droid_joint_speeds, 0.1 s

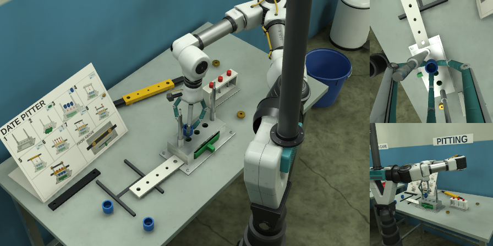R joints 112 69 -108 130 -86 79 -51, 367 -206 120, 3 9 -100, 35 -93 -8, 30, tips 0 -22 198, 19 11 199, -18 10 199. Torso joints 297. Base. Camera -115 945 1503, 27 -62 -74, -92 -39 0

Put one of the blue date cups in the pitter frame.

[0.00, 0.00, 0.00, 0.00, 0.00, 0.00, 0.00, 0.91, 0.000, 0.000, 0.000, 0.000, 0.000, 0.000, 0.000, 0.000, 0.000, 0.000, 0.000, 0.000, 0.00]
